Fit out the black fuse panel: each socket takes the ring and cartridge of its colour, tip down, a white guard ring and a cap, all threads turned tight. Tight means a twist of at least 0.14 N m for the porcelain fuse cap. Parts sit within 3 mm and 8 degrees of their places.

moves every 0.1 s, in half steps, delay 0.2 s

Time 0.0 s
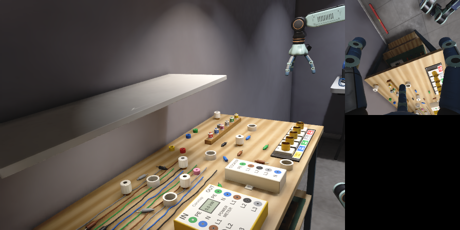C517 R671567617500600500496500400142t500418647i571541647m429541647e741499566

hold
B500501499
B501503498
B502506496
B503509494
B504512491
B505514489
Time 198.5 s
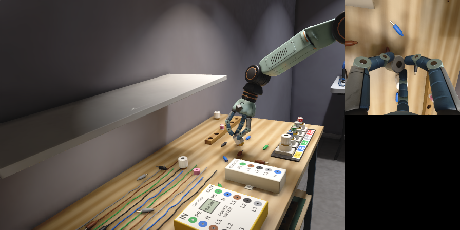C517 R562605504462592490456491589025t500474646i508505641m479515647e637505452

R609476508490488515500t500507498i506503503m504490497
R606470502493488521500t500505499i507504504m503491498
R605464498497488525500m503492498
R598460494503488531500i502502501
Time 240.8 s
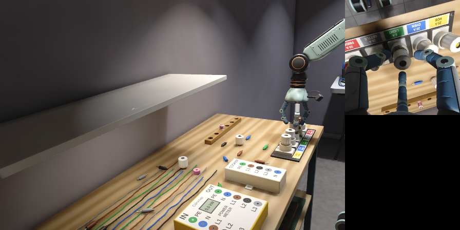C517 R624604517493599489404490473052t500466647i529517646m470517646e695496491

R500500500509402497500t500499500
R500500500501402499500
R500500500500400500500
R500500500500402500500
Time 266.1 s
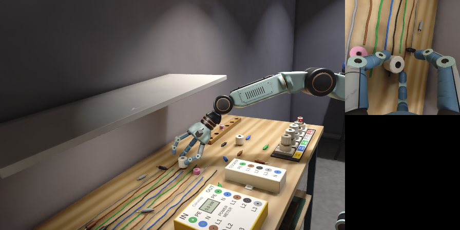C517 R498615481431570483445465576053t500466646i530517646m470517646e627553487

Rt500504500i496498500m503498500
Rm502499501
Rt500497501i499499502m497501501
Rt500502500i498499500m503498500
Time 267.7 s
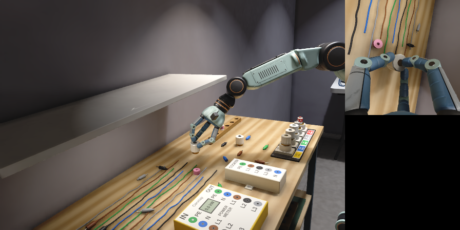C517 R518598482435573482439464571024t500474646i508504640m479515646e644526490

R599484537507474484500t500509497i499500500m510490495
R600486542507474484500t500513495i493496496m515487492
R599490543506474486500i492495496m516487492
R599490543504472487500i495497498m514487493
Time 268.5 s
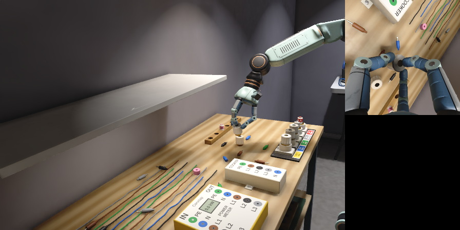C517 R562591498458585469413472541023t500475646i507504640m479515646e669507498

R600490545496478496500t500505498i506504503m502492498
R600488545494480497500
R600488545493482499500t500507497i500501500m507492496
R600490545492484500500t500509496i496497497m512489494
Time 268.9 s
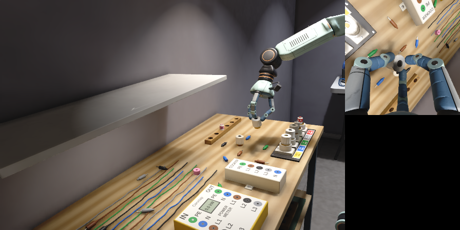C517 R581589506465585461407475528030t500474647i514508643m476514647e677503499

R600490545490488504500t500511496i493495496m515488493
R599490546489490506500t500514495i491494495m518486491
R599494549489494506500t500516494i491495495m519484489
R596500549489498508500t500515494i495498497m515483490
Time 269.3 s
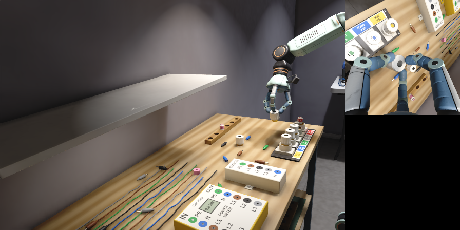C517 R603586515468582452405474520027t500475646i511506642m477514646e687499498

R592510542490500510500t500512495i502501501m509483493
R582518535491502511500t500508497i507504505m503486497
R558532522494502508500t500506498i509505506m501488498
R534540512497500506500t500506498i508505504m501490498
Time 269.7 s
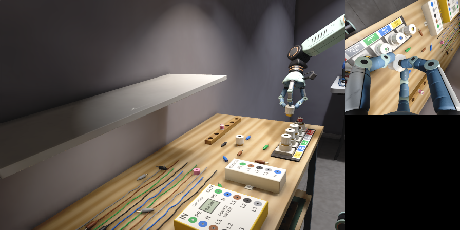C517 R626586525462574445408468521021t500475646i506503639m481516645e694497498

R514528506t500505499i507504503m502493499
Rt500504498m503494498
Rt500507498i500500499m508492497
Ri498499499m509492496
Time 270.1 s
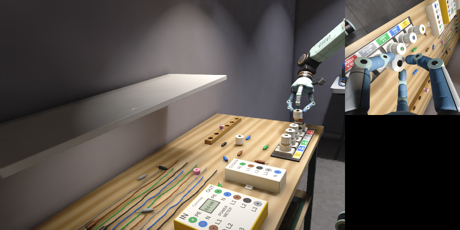C517 R632592528458571443409464522030t500474647i514508644m476514647e693498500

Rt500510496i494497497m513490494
R503500506497500506500t500511496i494497497m513489493
R506500509496500510500t500510496i496498498m511489494
R507500510496500513500t500509497i499500500m508488495
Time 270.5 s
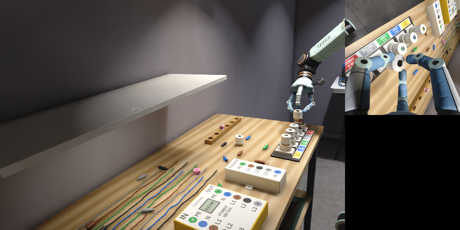C517 R632592528458571443409464522028t500475646i512507643m478514646e693498501

R506500509496500513500i501501501m507488496
R503500506t500508497i502501501
Ri502501501m506489496
Rt500507497i502501501m506490497
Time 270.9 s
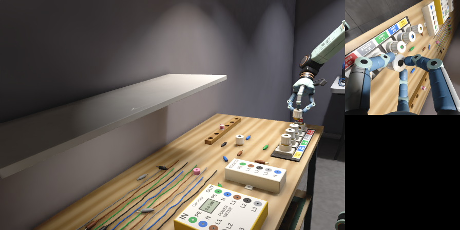C517 R633592530452565441413457523026t500474646i510506642m478514646e693499503

Ri502501501m505490497
Rt500508497i501500500m506490496
R501504501497500497500t500509497i499499499m509489495
R501510501494500494500t500511496i497498498m511488494
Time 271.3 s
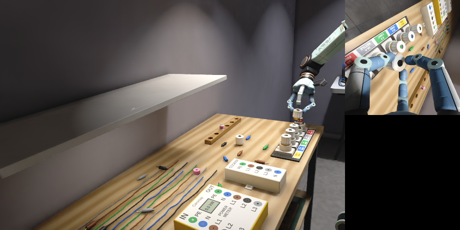C517 R633592530452565441413457523029t500474646i512508643m477514647e693499503

R501512501494500494500i496498498m512488494
R500512500t500512496
R501512499
R501512499t500510496i500500501m510487494
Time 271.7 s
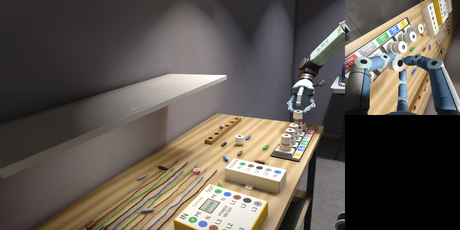C517 R633594530454564439411461525026t500474646i510506641m478514646e691500506

R500510500t500509497i502501501m508488495
R500510500t500504498i507504503m502492498
R500512500t500503499i509505504m501494499
R500512500i507504503
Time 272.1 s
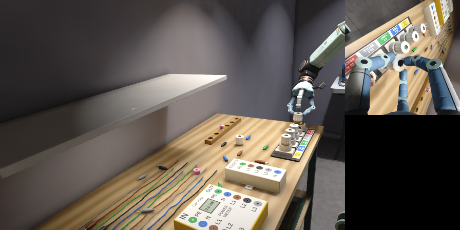C517 R634597530454564439411461525026t500475646i510506642m478515646e691501507

R500510500t500505498i502501501m504494498
R500510500t500507498i497498499m507492497
R500512500i496498498m508492496
R500512500m509492496
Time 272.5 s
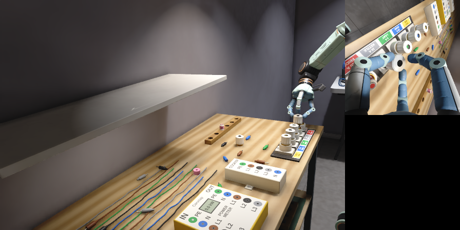C517 R634599530454564439412461525033t500474646i517510645m476514647e690501508

R500512500i499499499m508492496
R500510500m506492497
R500508500t500506498i501501501m505493498
hold
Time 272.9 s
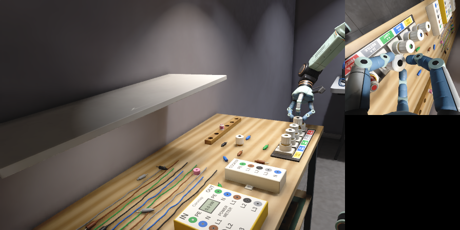C517 R634602530454564439411461525030t500474647i514508643m478514646e689502510

Rm506492497
Rt500504499i502501501m505493498
hold
Rt500502499i501500500m503496499
R500502500501496501500t500501500i499500500m500499500
Rt500498500i501501500m498501500
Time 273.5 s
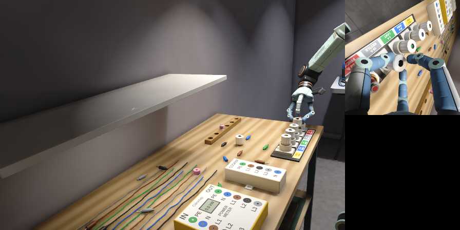C517 R633602530454564439411461525031t500475647i516509645m477515647e689502510

R500500500500500500500t500496500i503502500m496501500
R500500500506504492500t500491500i511506501m492503500
R499500499521502482500t500492500i511506502
R499500496533500476500t500495500i510505502m497501500
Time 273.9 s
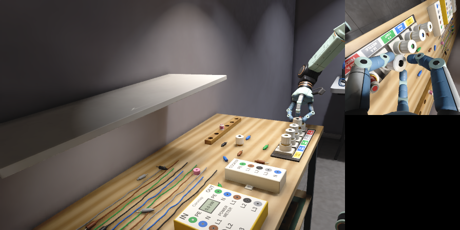C517 R634602530455565438411460523035t500473647i516510644m475516647e689502510

R499500496537500472500i506503501
R497500497537500472500
R497500497538500473500i502501500
R497500497541482479500
